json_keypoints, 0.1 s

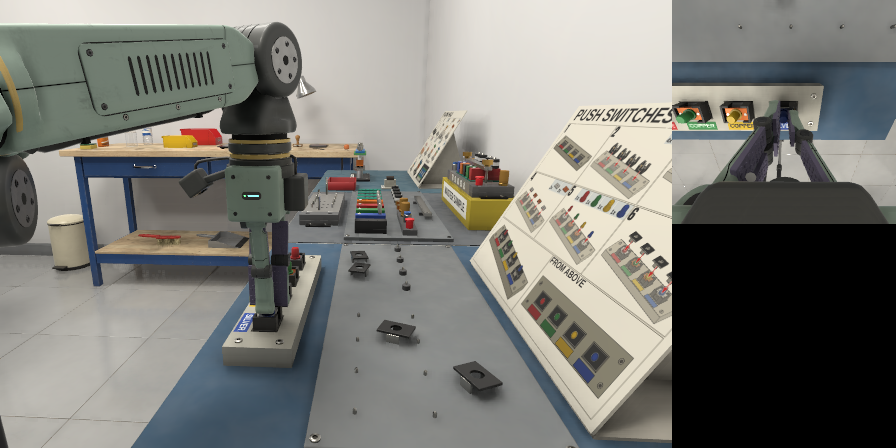R 553 -97 50, 0 0 -100, -27 -96 0, 9. Base. Camera 541 -551 246, 19 95 -25, 98 -20 0
{"arm": {"points": [553.3, -97.0, 170.0, 557.2, -82.5, 50.0, 549.3, -110.6, 49.9]}, "base": [0.0, 0.0, 0.000]}

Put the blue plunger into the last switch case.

{"arm": {"points": [553.2, -96.9, 170.1, 556.8, -83.4, 50.2, 549.5, -109.7, 50.1]}, "base": [-0.1, -0.2, 0.000]}
